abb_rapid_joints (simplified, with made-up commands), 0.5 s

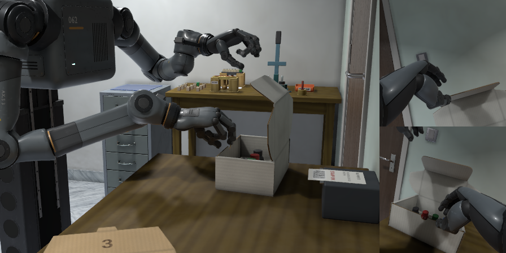R joints -6 14 -40 119 -18 -38 50, 511 11 908, 41 48 -78, 87 5 49, 20, tips 16 28 123, 25 65 124, 6 64 124, -13 41 63. L joints -3 58 -22 141 -23 -42 93, 524 159 1103, 71 -37 -60, -68 -15 -72, 34, tips 16 -22 124, 26 -72 125, 6 -72 125, -13 -40 67. Torso joints 656. Base. Camera 869 -1020 1192, -39 89 -22, 92 40 -1
T_ROB_R: MoveAbsJ [-6.2,14.1,-39.9,119.3,-17.9,-37.9,50.3], v10, fine, tool0;
T_ROB_R: g_MoveTo 19.5;
T_ROB_R: Set_thumb [16.4,28.4,123.2];
T_ROB_R: Set_index [25.2,65.2,124.3];
T_ROB_R: Set_middle [5.6,63.7,123.8];
T_ROB_R: Set_ring [-13.3,41.3,62.8];
T_ROB_L: MoveAbsJ [-2.5,58.5,-22.2,140.9,-22.6,-42.4,92.7], v10, fine, tool0;
T_ROB_L: g_MoveTo 33.6;
T_ROB_L: Set_thumb [16.4,-21.7,123.7];
T_ROB_L: Set_index [25.8,-71.7,124.6];
T_ROB_L: Set_middle [5.6,-72.0,124.7];
T_ROB_L: Set_ring [-13.1,-40.2,66.5];
Set_torso [656.4];
Set_base [0.0,0.0,0.0];

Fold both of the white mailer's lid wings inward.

T_ROB_R: MoveAbsJ [0.0,24.3,-24.8,127.5,11.5,-48.5,53.3], v300, fine, tool0;
T_ROB_R: g_MoveTo 29.2;
T_ROB_R: Set_thumb [16.4,24.3,123.2];
T_ROB_R: Set_index [25.4,69.7,124.4];
T_ROB_R: Set_middle [5.6,70.1,123.8];
T_ROB_R: Set_ring [-13.3,40.3,66.8];
T_ROB_L: MoveAbsJ [-10.5,69.2,-4.0,137.9,10.6,-34.5,96.9], v150, fine, tool0;
T_ROB_L: g_MoveTo 33.8;
T_ROB_L: Set_thumb [16.5,-21.7,123.8];
T_ROB_L: Set_index [25.8,-71.2,124.6];
T_ROB_L: Set_middle [5.6,-71.8,124.6];
T_ROB_L: Set_ring [-13.1,-40.2,65.8];
Set_torso [657.5];
